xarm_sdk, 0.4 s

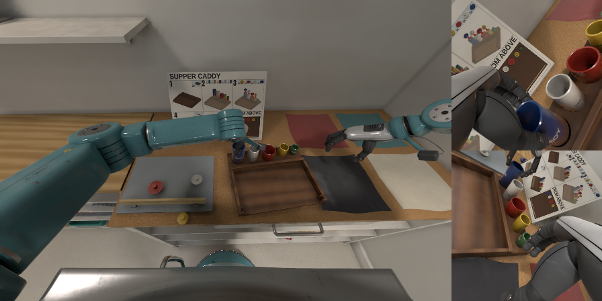R 455 -398 944, 0 0 -100, 57 82 0, 68, tips 15 5 124, 21 88 125, 4 88 125. L 510 -51 909, -1 1 -100, -97 25 1, 43, tips 15 -15 124, 22 -74 125, 4 -73 125. Base. Head 0 52. Camera 143 0 1356, 62 0 -79, 0 -100 0
right.set_servo_cartesian([454.6, -397.7, 943.7, -179.8, -0.2, 145.1])
right.set_gripper_position(605)
right.move_thumb(15.4, 4.6, 124.5)
right.move_index(21.1, 87.8, 125.3)
right.move_middle(3.9, 88.2, 125.5)
left.set_servo_cartesian([509.9, -50.7, 909.5, 179.5, 0.6, -104.7])
left.set_gripper_position(383)
left.move_thumb(15.3, -15.2, 124.4)
left.move_index(21.8, -73.5, 125.1)
left.move_middle(4.4, -73.3, 125.0)
base.move(0.0, 0.0, 0.0)
head.move(0.1, 52.0)

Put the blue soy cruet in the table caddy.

right.set_servo_cartesian([454.6, -397.6, 943.8, -179.8, -0.2, 145.2])
right.set_gripper_position(609)
right.move_thumb(15.5, 4.1, 124.4)
right.move_index(21.0, 87.7, 125.2)
right.move_middle(3.9, 88.9, 125.4)
left.set_servo_cartesian([509.2, -51.4, 901.6, 179.5, 0.5, -104.7])
left.set_gripper_position(252)
left.move_thumb(15.9, -29.4, 122.4)
left.move_index(21.3, -65.2, 123.4)
left.move_middle(4.2, -68.3, 123.8)
base.move(-0.2, 0.0, 0.0)
head.move(0.0, 52.0)
